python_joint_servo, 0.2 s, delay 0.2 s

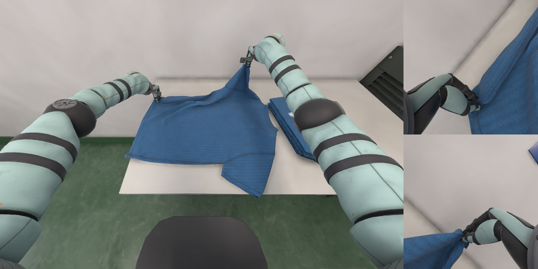R joints 82 27 -26 37 40 -53 37, 818 -225 185, 37 -2 -93, 93 -4 37, 0, tips 13 34 106, 18 43 106, 3 40 106. L joints 85 36 -87 36 97 -40 30, 750 238 22, 4 0 -100, -100 8 -4, 0, tips 13 -28 105, 18 -41 105, 3 -41 106. Torso joints 207. Base. Head 0 45. Camera 163 0 518, 58 0 -82, 0 -100 0
right.servo_j([1.430, 0.476, -0.458, 0.640, 0.698, -0.925, 0.646])
right.gripper.move(0.000)
right.move_thumb(0.013, 0.034, 0.106)
right.move_index(0.018, 0.043, 0.106)
right.move_middle(0.003, 0.040, 0.106)
left.servo_j([1.480, 0.623, -1.523, 0.623, 1.701, -0.694, 0.517])
left.gripper.move(0.000)
left.move_thumb(0.013, -0.028, 0.105)
left.move_index(0.018, -0.041, 0.105)
left.move_middle(0.003, -0.041, 0.106)
torso.move(0.207)
base.move(0.000, 0.000, 0.000)
head.move(-0.002, 0.784)

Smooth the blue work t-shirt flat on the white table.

right.servo_j([1.430, 0.478, -0.457, 0.647, 0.698, -0.931, 0.649])
right.move_thumb(0.020, 0.079, 0.075)
right.move_index(0.014, 0.014, 0.088)
right.move_middle(0.005, 0.024, 0.096)
left.servo_j([1.514, 0.675, -1.621, 0.714, 1.658, -0.607, 0.617])
left.move_thumb(0.020, -0.073, 0.075)
left.move_index(0.013, -0.012, 0.086)
left.move_middle(0.005, -0.024, 0.096)
head.move(-0.002, 0.782)
